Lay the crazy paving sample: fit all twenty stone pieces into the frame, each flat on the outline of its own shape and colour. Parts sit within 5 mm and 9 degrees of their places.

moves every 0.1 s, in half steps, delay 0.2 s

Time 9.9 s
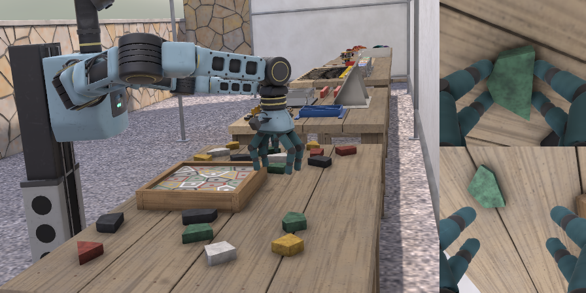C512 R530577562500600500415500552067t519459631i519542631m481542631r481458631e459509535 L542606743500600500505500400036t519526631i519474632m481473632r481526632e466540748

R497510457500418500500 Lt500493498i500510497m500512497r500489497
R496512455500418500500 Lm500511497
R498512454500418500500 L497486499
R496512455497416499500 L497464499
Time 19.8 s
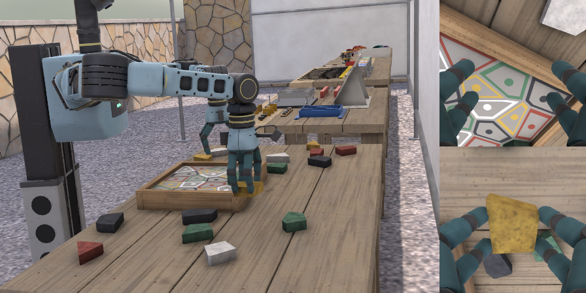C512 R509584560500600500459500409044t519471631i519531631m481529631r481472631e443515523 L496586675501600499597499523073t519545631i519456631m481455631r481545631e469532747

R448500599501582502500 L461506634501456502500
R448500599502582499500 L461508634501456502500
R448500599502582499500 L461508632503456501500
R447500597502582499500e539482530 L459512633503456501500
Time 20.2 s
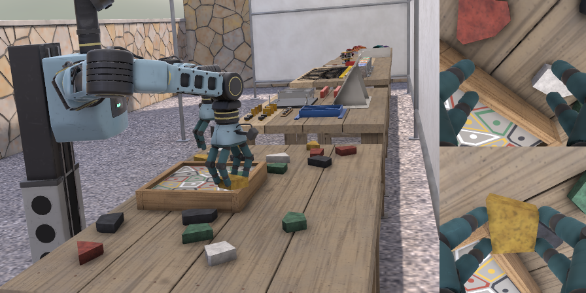C512 R501584577500600499422500438044t519471631i519531631m481529631r481472631e447513525 L490587697500600499589500546073t519545631i519456631m481455631r481545631e449530763

R447500597501582502500 L458516631503458501500
R448502594501580502500 L459526622501458502500
R450504592501574502500 L462536611501462502500
R457508577502554499500 L471546581502472499500
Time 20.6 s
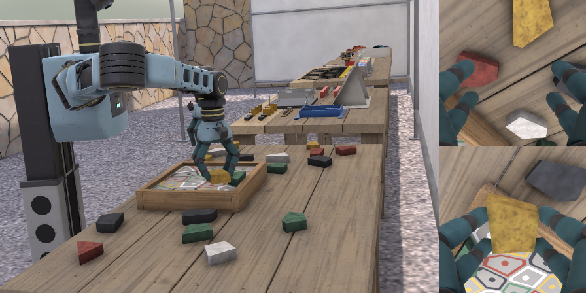C512 R492584593500600499402500480044t519471631i519531631m481529631r481472631e454510530 L484590719500600499574500567073t519545631i519456631m481455631r481545631e427525770

R466510559502532499500 L482550548502484499500
R480508536 L492538520
hold
L497506499
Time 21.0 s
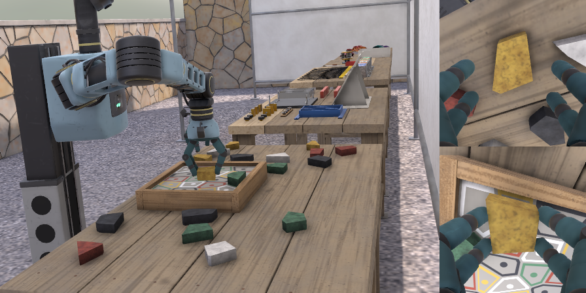C512 R486586605500600500400500505044t519471631i519531631m481529631r481472631e460509536 L480598730500600499565501576073t519545631i519456631m481455631r481545631e419523771

hold
hold
hold
hold
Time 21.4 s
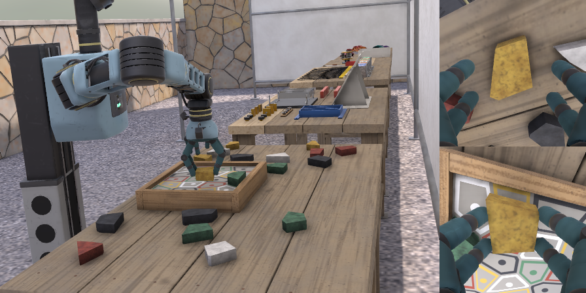C512 R486586605500600500400500505044t519471631i519531631m481529631r481472631e460509536 L480599730500600500565500576073t519545631i519456631m481455631r481545631e419523771

hold
R501500496 L501498496
hold
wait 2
L497500499
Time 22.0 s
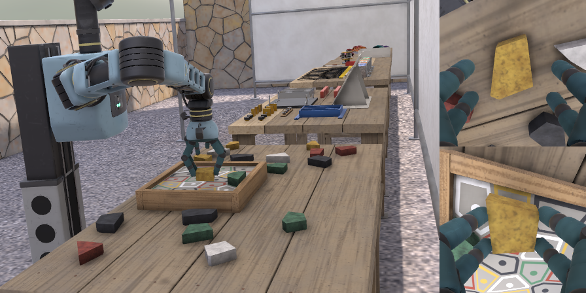C512 R486586605500600500400500505044t519471631i519531631m481529631r481472631e460510536 L481599730500600500565500576073t519545631i519456631m481455631r481545631e419523771

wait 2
R497510497500498500500t500506499i500491498m500490498r500509498 L497522499500498500500t500496500i500504500m500504500r500494500
R497520497500496500500m500492498r500507498 L496542499
R497532497t500505499i500493499 L496542501t500496500i500504500m500504500
R499534498m500493498r500506499 L498526501t500496500i500505500m500504500r500495500
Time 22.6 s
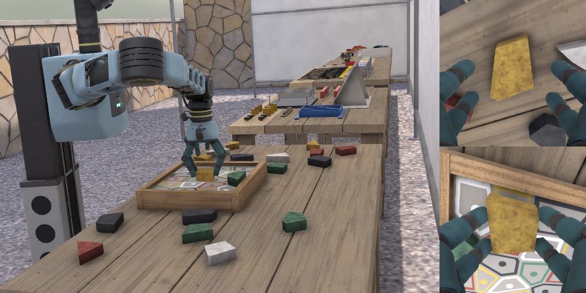C512 R486588605500600500400500504044t519471631i519531631m481529631r481471631e460510536 L480602730500600500565500576068t519542631i519458631m481457631r481541631e420523771

R497532499t500504499 Lt500496500i500505500m500504500r500495500
R497526499i500494499 Lt500496500i500505500m500504500r500495500
R497516499500500500500m500494499r500506499 L497500499t500495500i500505500m500504500r500495500
L497500499500498500500t500495500i500505500m500505500r500495500
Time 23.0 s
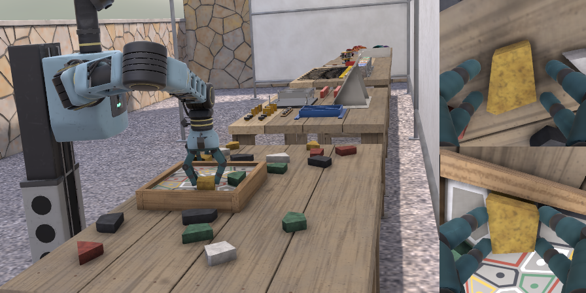C512 R486594605500600500400500503044t519471631i519531631m481530631r481471631e462513537 L480605730500600500565500576059t519538631i519463631m481461631r481536631e421524770

Rr500505499 Lt500495500i500505500m500505500r500495500
Lt500495500i500505500m500505500r500495500
Lt500495500i500505500m500505500r500499500
Lt500494500i500505500m500500499r500501500
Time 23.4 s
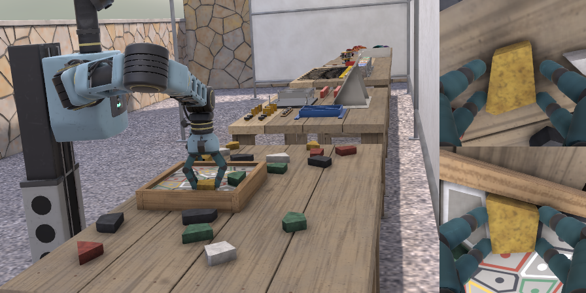C512 R486595605500600500400500503044t519471631i519531631m481530631r481471631e462513537 L480606730500600500564501577048t519532631i519468631m481465631r481532631e421524770

Lt500494500i500505500
Lt500494500i500506500
Lt500494500i500506500
Rt500503499i500495499m500495499 Lt500497499i500504499m500504500r500496500
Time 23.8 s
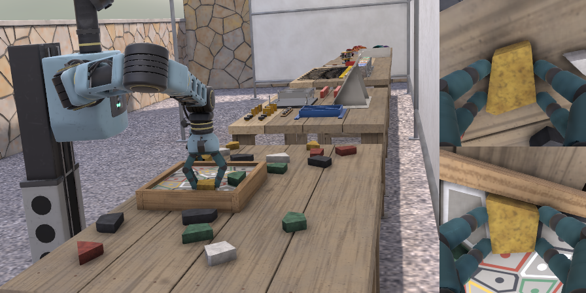C512 R486595605500600500400500503044t519471631i519531631m481530631r481471631e462513537 L480606730500600500564501577036t519525632i519473632m481465631r481533631e421524770

Rt500502500i500498500m500498500r500502500 Lt500494498i500509497m500509499r500491499
R497496499t500499500i500501500m500501500r500499500 Lt500493497i500512496m500511499r500489498
R497478499t500497500i500503500m500503500r500497500e496482499
R499454498t500495500i500505500m500504500r500495500e491476497 Li500511497
R502448472500504500500t500487500i500513500m500513500r500487500e472480479
R503460438500512500500t500486500i500513500m500514500r500485500e447494454 Li500510498
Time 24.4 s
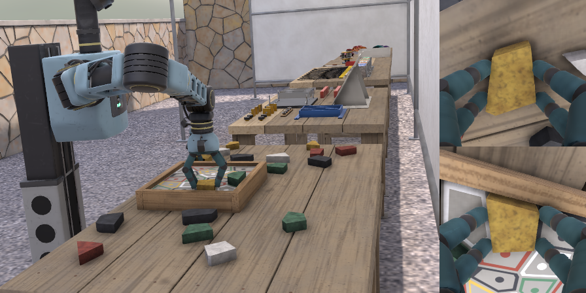C512 R486593605500600500400500503048t519469631i519533631m481532631r481469631e461511537 L480606730500600500564501577035t519525631i519474631m481467631r481531631e421524770

R505478404500522500500i500510500e428510439
R506492387500532500500e416518435
R508498380500540500500 L499482496
R508500380498544501500 L499460498
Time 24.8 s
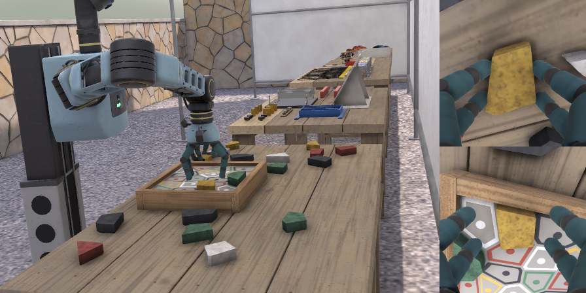C512 R487586595500600500401500511074t519455631i519545631m481544631r481456631e450511528 L480606730500600499564501577035t519524631i519473631m481467631r481531631e421524770

R508500380498546501500 L502428493
R506502381498546501500 L503402484
R506502381498546501500 L513398456
R508504380498546501500 L524412425
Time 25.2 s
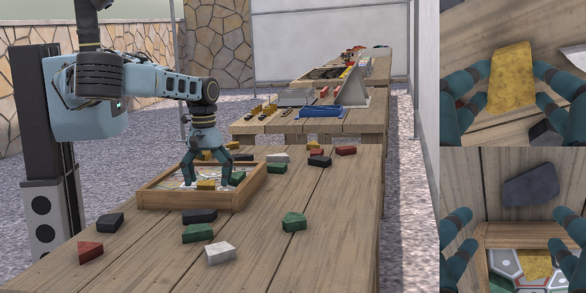C512 R489586575500600501406499535076t519454631i519546631m481546631r481454631e435517519 L481598729500600500564500577035t519524631i519473631m481466631r481531631e419523771

R508504380498546501500 L533440393500498500500
R510506379498546501500 L536466375e629528476
R510508379497546499500 L530486364e637524462
R508508380497546499500 L522494360500498500500e638526447
